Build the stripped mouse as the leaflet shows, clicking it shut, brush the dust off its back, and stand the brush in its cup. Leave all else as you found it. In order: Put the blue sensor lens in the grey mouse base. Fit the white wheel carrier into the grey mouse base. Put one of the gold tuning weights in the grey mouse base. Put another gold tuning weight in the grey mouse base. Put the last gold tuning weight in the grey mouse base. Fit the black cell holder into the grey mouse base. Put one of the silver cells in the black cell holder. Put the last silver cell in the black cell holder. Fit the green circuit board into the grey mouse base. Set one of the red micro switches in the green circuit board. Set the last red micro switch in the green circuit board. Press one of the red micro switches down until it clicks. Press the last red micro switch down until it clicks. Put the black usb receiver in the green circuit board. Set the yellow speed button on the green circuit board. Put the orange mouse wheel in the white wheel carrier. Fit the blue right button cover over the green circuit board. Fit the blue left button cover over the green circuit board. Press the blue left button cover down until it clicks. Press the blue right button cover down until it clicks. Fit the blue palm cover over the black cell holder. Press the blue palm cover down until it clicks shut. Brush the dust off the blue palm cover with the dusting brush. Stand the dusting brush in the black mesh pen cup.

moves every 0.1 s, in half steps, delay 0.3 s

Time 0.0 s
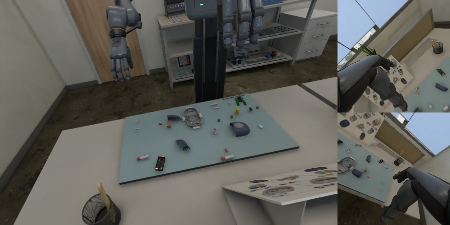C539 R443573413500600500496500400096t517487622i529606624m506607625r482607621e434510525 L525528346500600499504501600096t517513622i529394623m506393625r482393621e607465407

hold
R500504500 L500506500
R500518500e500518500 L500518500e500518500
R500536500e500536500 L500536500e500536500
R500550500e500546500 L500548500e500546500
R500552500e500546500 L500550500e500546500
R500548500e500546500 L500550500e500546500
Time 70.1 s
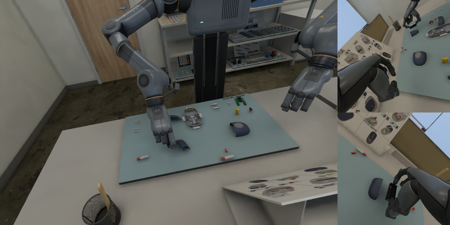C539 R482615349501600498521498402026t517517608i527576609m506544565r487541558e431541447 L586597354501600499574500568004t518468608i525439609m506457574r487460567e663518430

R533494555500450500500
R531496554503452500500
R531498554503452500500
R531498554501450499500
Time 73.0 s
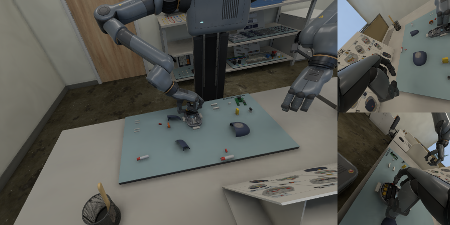C539 R506621391509599489600491498026t517517608i527576609m506544565r487541558e427528450 L586597354501600499574500568004t518468608i525439609m506457574r487460567e663518430

R501502496516500510500
R503504494518500513500
hold
R501500499503500503500
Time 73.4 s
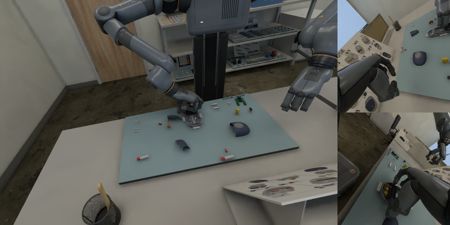C539 R506622392507599491600493498026t517517608i527576609m506544565r487541558e427528449 L586596354501600499574500568004t518468608i525439609m506457574r487460567e663518430

hold
hold
Rt501503499i500497499r500501500
Rt500501500i500499500r500501500
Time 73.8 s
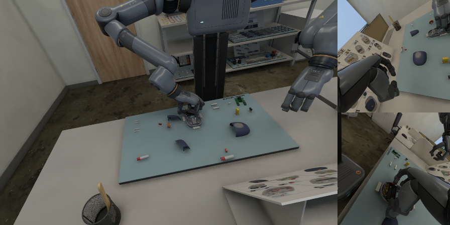C539 R506622392502600500600498498026t517517608i527576609m506544565r487541558e429529446 L586597354501600499574500568004t518468608i525439609m506457574r487460567e663518430

Rt500499500i500501500r500499500
Rt500498500r500499500
Rt500497500i500503501
Rt500498501i500502501m500500504r500499503
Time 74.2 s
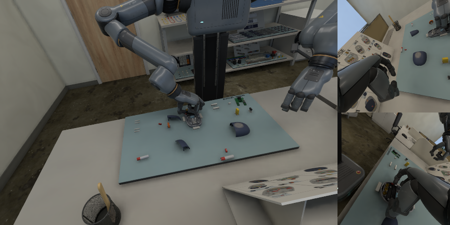C539 R506622392502600500600498498026t517517608i527576609m506544565r487542558e429529445 L586597354501600499574500568004t518468608i525439609m506457574r487460567e663518430

R499496499500502500500m500500506r500499506
R494482494500506500500m500500506
R487468487500512500500m500500506r500500505
R472468472500524500500r500500503
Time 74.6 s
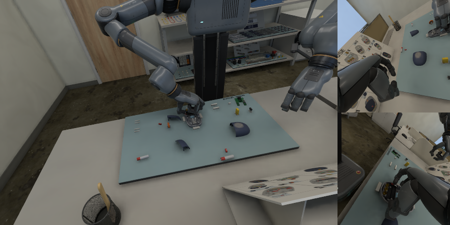C539 R506622392502600500600498498030t517515608i527578610m506544567r487541559e429529445 L586597354501600499574500568004t518468608i525439609m506457574r487460567e663518430

R459474456501534499500m500500503
R452482449501540499500r500500501e493478513
R449488447499542499500m500500501r500500501e494482511
R449494447499544499500e497486506
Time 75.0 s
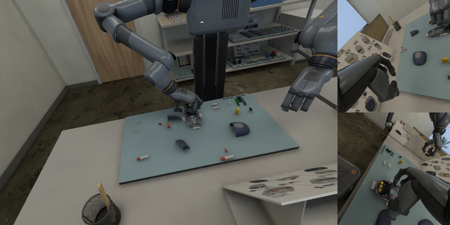C539 R502616387502600500599498484030t517514609i527579610m506544574r487540565e428525448 L586597354501600499574500568004t518468608i525439609m506457574r487460567e663518430

R449496449500544500500
R449496447500544500500
R449498447499544499500
R449502447499544499500
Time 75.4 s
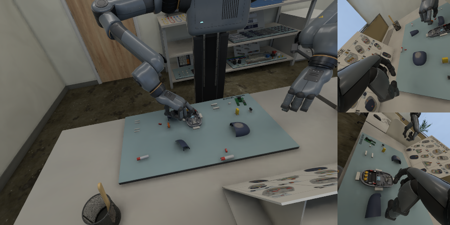C539 R491614376503600500589497454030t517514609i527579610m506544575r487540567e427522450 L586597354501600499574500568004t518468608i525439609m506457574r487460567e663518430

R447502448499544499500
R449504447499544499500
R449506447497542500500
R449508447497542500500
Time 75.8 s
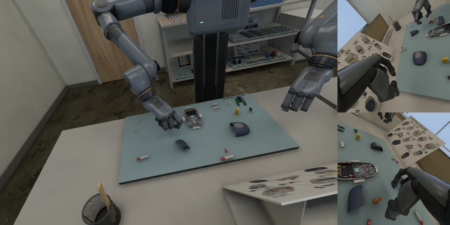C539 R480614364504600499570497428030t517514609i527579610m506544575r487540567e426521450 L586597354501600499574500568004t518468608i525439609m506457574r487460567e663518430

R449508447497544500500
R449512447497544500500
R449514447497544500500
R452518449499540501500
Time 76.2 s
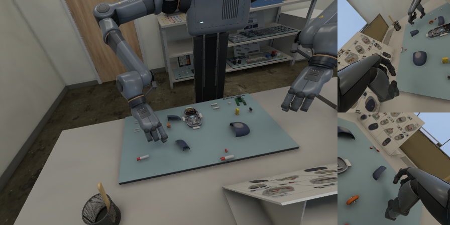C539 R469615353504600497544496410030t517514609i527579610m506544575r487540567e427526449 L586597354501600499574500568004t518468608i525439609m506457574r487460567e663518430

R459522456500536500500
R472526469500526500500
R483524483499514501500
R493518493499506501500
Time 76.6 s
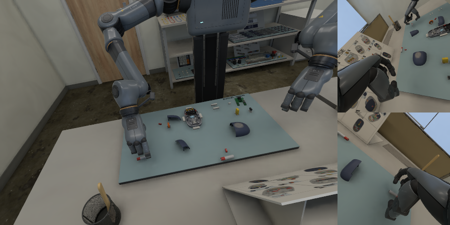C539 R459619342503600496515496401030t517514609i527579610m506544575r487540567e429534447 L586597354501600499574500568004t518468608i525439609m506457574r487460567e663518430

R499510499
R500506500
R500502500
hold
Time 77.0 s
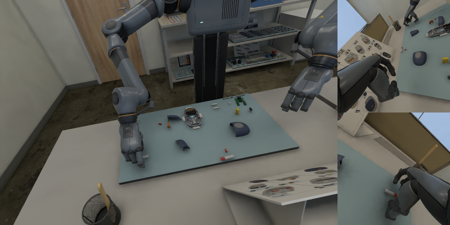C539 R455624338503600496505496400030t517514609i527579610m506544575r487540567e432540445 L586597354501600499574500568004t518468608i525439609m506457574r487460567e663518430

hold
R501504501t500505499i500495499
R503508500497500500500t500511499i499489499
R501506499t500511499i499489499
Rt500510500
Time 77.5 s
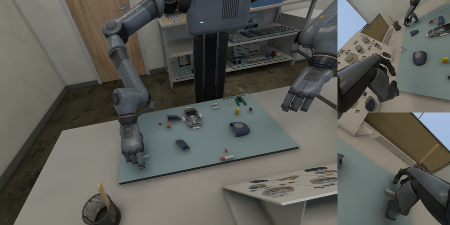C539 R455624338503600496505496400030t517514609i527579610m506544575r487540567e432541445 L586597354501600499574500568004t518468608i525439609m506457574r487460567e663518430

R500500500t500506500i500495500
Rt500496499i500497499
Rt501504497i499489495m500500498r500500498
Rt500498500i500499500m500500501r500501500
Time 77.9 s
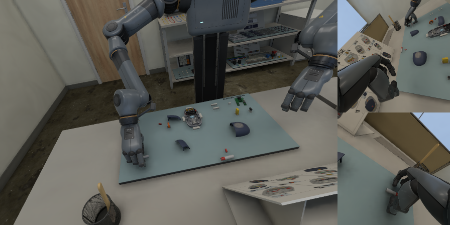C539 R455625338503600495505495400014t517525608i526568609m506544575r487540567e433542445 L586597354501600499574500568004t518468608i525439609m506457574r487460567e663518430

Rt500501500m500500501r500500501
Rt499501501i500502503m500500501r500500501
R500500500t500503500i500496501
Rt500504500
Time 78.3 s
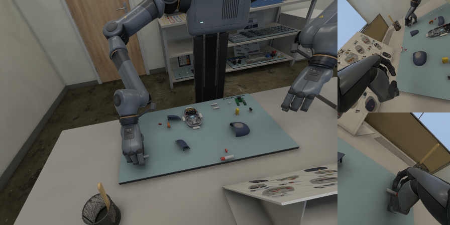C539 R456625338503600495505495400007t518528606i525560606m506544574r487540566e433542445 L586597354501600499574500568004t518468608i525439609m506457574r487460567e663518430

Rt500505500i499495500
Ri500495500
Ri500495500
Rt500502500i500495500
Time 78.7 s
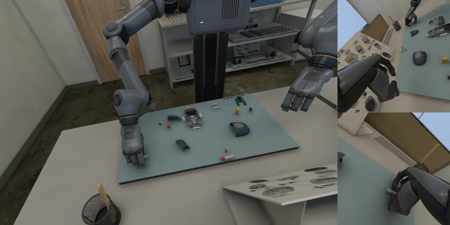C539 R456625338503600495505495400006t517529607i525560609m506544575r487540567e433542445 L586597354501600499574500568004t518468608i525439609m506457574r487460567e663518430

Rt500503500i500495500
Rt501502499i500497498
Rt501503498i500496497m500500497r500500497
Rt501505498i500495497
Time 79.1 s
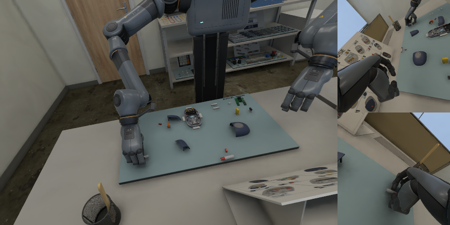C539 R456625338503600495505495400000t517533608i525554609m506544575r487540567e433542445 L586597354501600499574500568004t518468608i525439609m506457574r487460567e663518430

R500494500m500500497r500500497
R501486501m500500497r500500497
R509474508m500500497r500500497
R520468523500502500500
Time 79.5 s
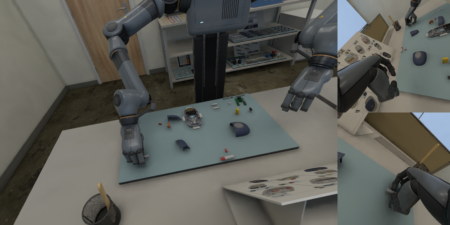C539 R456625338503600495505495400000t517533607i525554609m506544573r487540564e433542445 L586597354501600499574500568004t518468608i525439609m506457574r487460567e663518430

R540468542m500500497r500500497
R558470560500504500500
R570476572500504500500e482486538
R573482577501504501500m500500497r500501499
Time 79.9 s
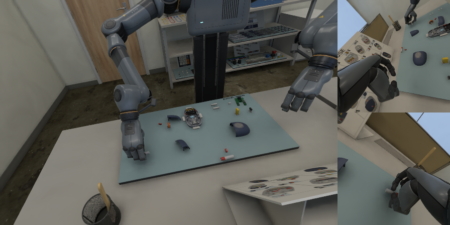C539 R458621340503600495504495400000t517533608i525554610m506544570r487540561e431540447 L586597354501600499574500568004t518468608i525439609m506457574r487460567e663518430

R575488577503504500500
R574490576501504499500
R574494576501504499500
R574498579500504500500
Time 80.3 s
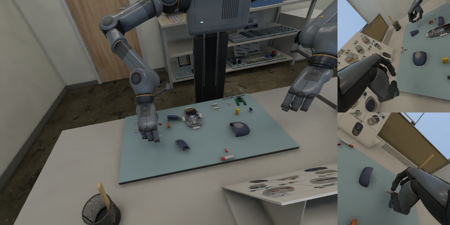C539 R471615355502600495502495400000t517533608i525554610m506544567r487541559e427537455 L586596354501600499574500568004t518468608i525439609m506457574r487460567e663518430

R575502577500504500500
R574504576501504499500e507530510
R571512573503504500500e511536506
R564520566501504501500e514544506
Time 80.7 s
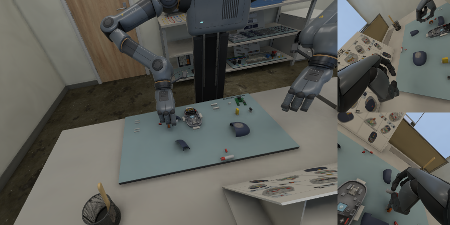C539 R487614372502600495498495400000t517533608i525554610m506544565r487541559e426540461 L586597354501600499574500568004t518468608i525439609m506457574r487460567e663518430

R544526546
R524528527501502499500
R510522510
R501514501
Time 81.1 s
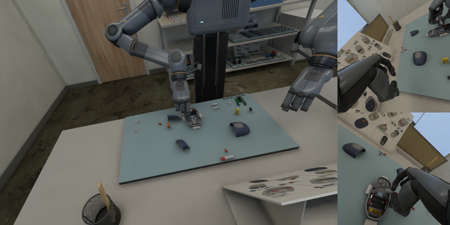C539 R502616387501600496495496400000t517533608i525554610m506544565r487541559e428548463 L586596354501600499574500568004t518468608i525439609m506457574r487460567e663518430

R500506500
hold
R500500500
hold
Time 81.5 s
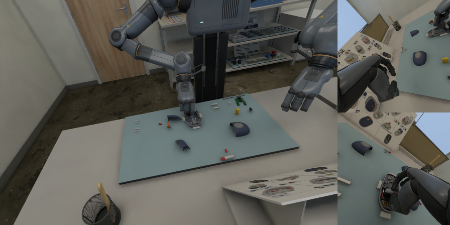C539 R505621391502600496494496400000t517533608i525554610m506544565r487541559e430553464 L586597354501600499574500568004t518468608i525439609m506457574r487460567e663518430

hold
R500500500500500511500
R501500499500502520500
R503502500500502514500
R501504499
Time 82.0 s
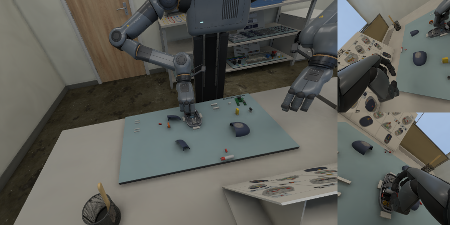C539 R505621391501600496494496400000t517533608i525554610m506544565r487541559e430553464 L586597354501600499574500568004t518468608i525439609m506457574r487460567e663518430

R500504500
R501502501
R501502501500500497500
R501506501500500494500
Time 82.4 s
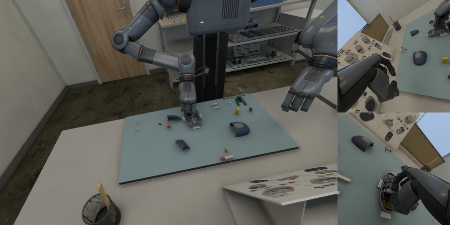C539 R505621391492600496494496400000t517533608i525554610m506544565r487541559e433556461 L586597354501600499574500568004t518468608i525439609m506457574r487460567e663518430

R499508499501500490500
R497508500501500487500
R497504500501500490500
hold
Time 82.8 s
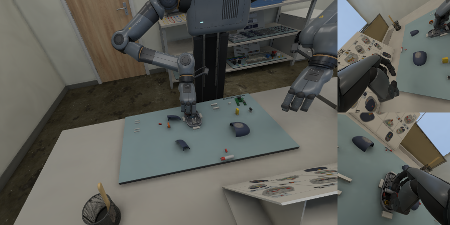C539 R505622391495600496494496400000t517533608i525554610m506544565r487541559e432556462 L586597354501600499574500568004t518468608i525439609m506457574r487460567e663518430

hold
hold
hold
hold
hold
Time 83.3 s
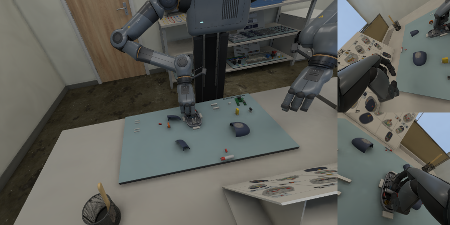C539 R505623391501600497493497400000t517533608i525554610m506544565r487541559e431554464 L586597354501600499574500568004t518468608i525439609m506457574r487460567e663518430

hold
hold
hold
hold
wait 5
